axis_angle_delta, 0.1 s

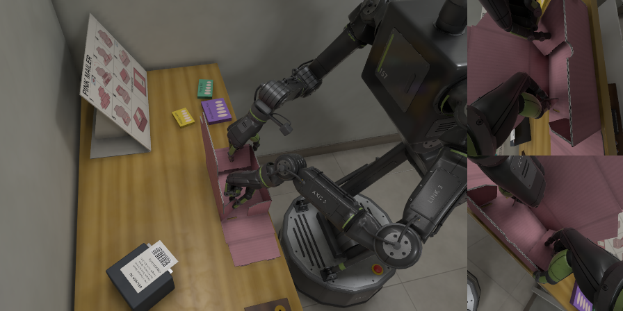R 461 -72 821, -10 -11 -99, 96 24 -12, 44, tips 15 6 124, 16 87 126, 6 43 74, -10 40 66, -22 40 59. L 529 84 797, 41 30 -86, -60 80 0, 0, tips 14 -39 123, 17 -51 125, 7 -45 63, -10 -43 56, -22 -42 51. Base. Camera 688 620 1680, -17 -62 -77, -97 23 4

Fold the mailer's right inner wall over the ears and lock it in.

right position: 0.3 0.0 0.6; rotation: -0.18 0.97 0.16 9.3; gripper: 4.3; thumb: 0.0 0.2 0.0; index: -0.1 0.0 0.0; middle: 0.0 0.0 0.0; ring: 0.0 0.0 0.0; little: 0.0 0.0 0.0
left position: 0.0 0.2 -0.4; rotation: 0.29 0.95 -0.11 0.7; thumb: 0.6 -2.9 -1.5; index: 0.7 3.1 -2.0; middle: 0.0 0.0 0.0; ring: 0.0 0.0 0.0; little: 0.1 0.0 0.1
base: 0.0 0.0 0.0
